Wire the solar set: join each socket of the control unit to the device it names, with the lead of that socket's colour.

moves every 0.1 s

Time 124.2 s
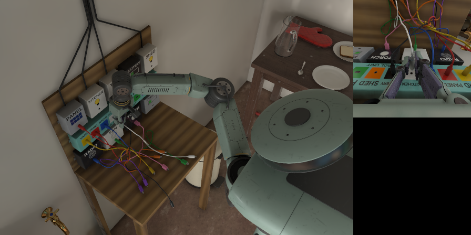C550 R441763467485598512441501419011e538724469

hold
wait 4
R499499501
R498499502
R497499503499500499500
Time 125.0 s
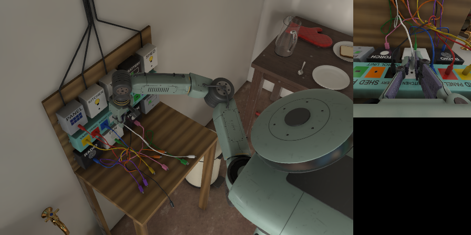C550 R441763467485598511441500419011e537724469

R496499503
R496500503
R496500503
R496500503
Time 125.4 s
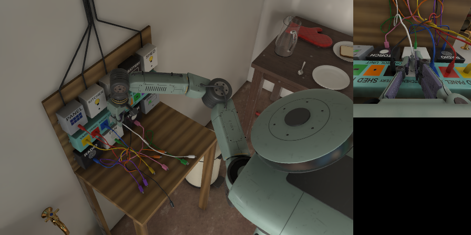C550 R439763468486598510441500419011e535725468

R495500504
R495500504
R494500505
R493500505
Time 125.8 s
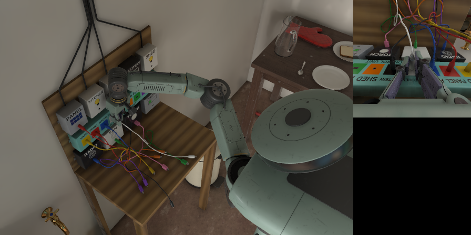C550 R439763469487599510441500419011e534725468

R492500506
R492500506
hold
hold
hold
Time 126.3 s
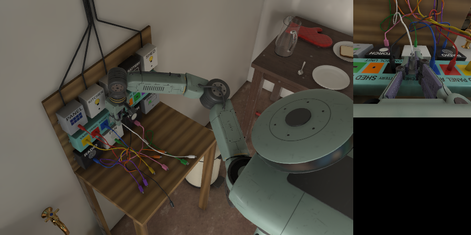C550 R438763470486598511441500419011e533725468

R497500502500500500511
R500499500
R503491498500499500500
R509481494500495499500e505488496
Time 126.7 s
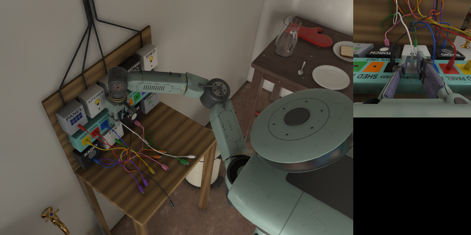C550 R438762470486598511441500419023e534725468

R523474488500482499500
R538473483500468498500
R548479481499457498500
R547487481499453498500e536513509
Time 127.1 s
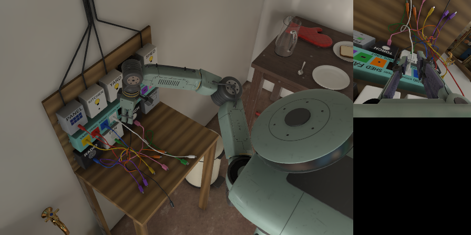C550 R453751463484599504484501401023e544723469

R544499484499450498500e533520510
R540510489500450498500e532515506
R535520493500450498500e531513504
R532524494500451498500e528510502
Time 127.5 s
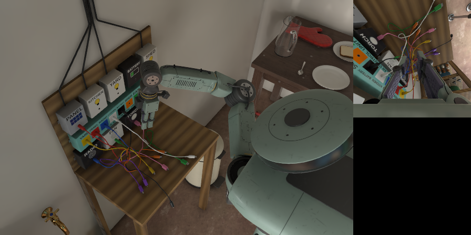C550 R469755458486599493551501414023e558729472

R530525495500451498500e525508501
R529525497501451498500e525503498
R528525498501451499500e522504498
R528525498501451499500e521503497
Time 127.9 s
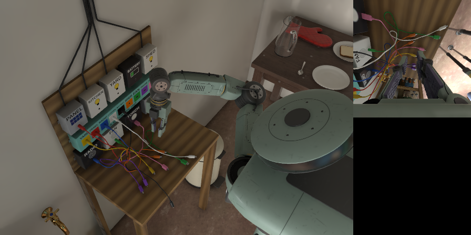C550 R481766457495599488594501466023e568732472

R528525498501450499500e520503497
R528525498501450499500e519504497
R527524498501451500500e520502496
R527524499501451500500e520502495
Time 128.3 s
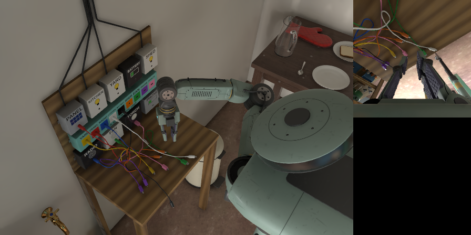C550 R492776456503599489594501534023e577734471

R528524499502451500500e521502494
R528525498501451500500e521508495
R527524498501451500500e523504493
R527525499500451500500e524512494
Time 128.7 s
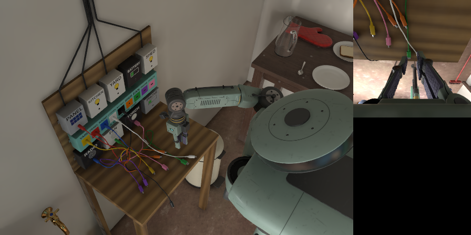C550 R503786456508600495551500586023e586736468

R525529499500454501500e523524496
R522535499500459501500e522532497
R515533499500472500500
R507525499500487500500
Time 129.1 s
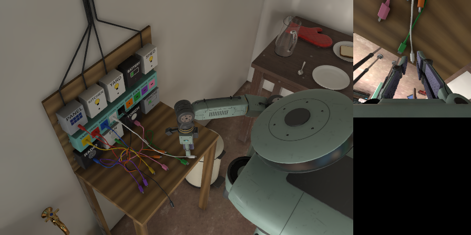C550 R511799455509600499505501600023e594746467

R502515500500495500500
hold
R500500500
hold
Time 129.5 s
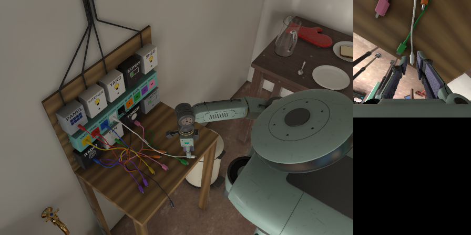C550 R511801455509600499502501600023e595749467

hold
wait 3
R501509500
R501517501
R501520501
